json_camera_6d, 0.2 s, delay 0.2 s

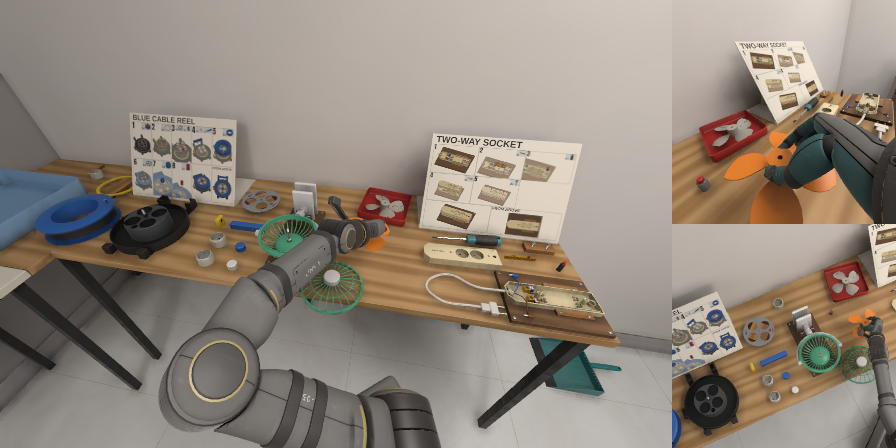R 85 9 737, -10 4 99, 99 -8 10, 14, tips 13 20 104, 12 56 105, 5 37 53. Base. Camera 600, 0 -76 -64
{"arm": {"position": [0.085, 0.009, 0.737], "rotation": [-0.087, -0.996, 0.027, 0.991, -0.083, 0.105], "gripper": 0.014, "thumb": [0.013, 0.020, 0.104], "index": [0.012, 0.056, 0.105], "middle": [0.005, 0.037, 0.053]}, "base": [0.000, 0.000, 0.000]}

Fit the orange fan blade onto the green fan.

{"arm": {"position": [-0.027, -0.018, 0.722], "rotation": [-0.088, -0.996, 0.024, 0.991, -0.085, 0.104], "gripper": 0.000, "thumb": [0.014, 0.032, 0.101], "index": [0.014, 0.044, 0.102], "middle": [0.005, 0.037, 0.053]}, "base": [0.000, 0.000, 0.000]}
